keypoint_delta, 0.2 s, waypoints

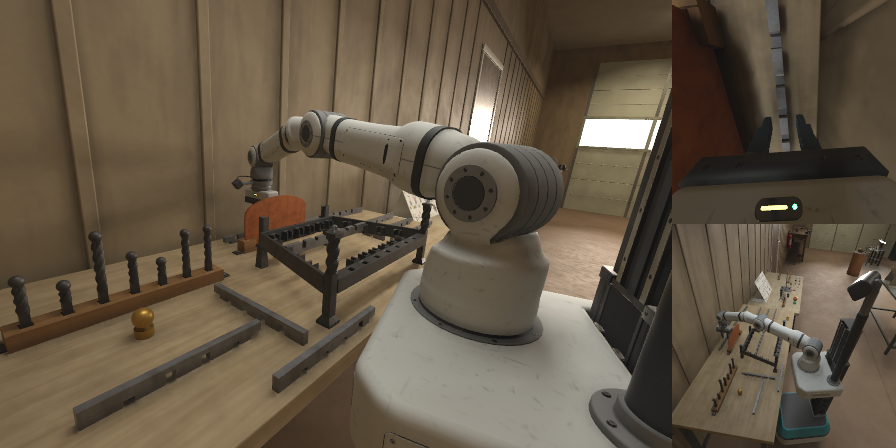R -229 293 1012, 1 100 0, -80 1 60, 34. Base. Camera 329, 2 26 97, 100 -7 0

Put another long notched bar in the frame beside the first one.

R501514502
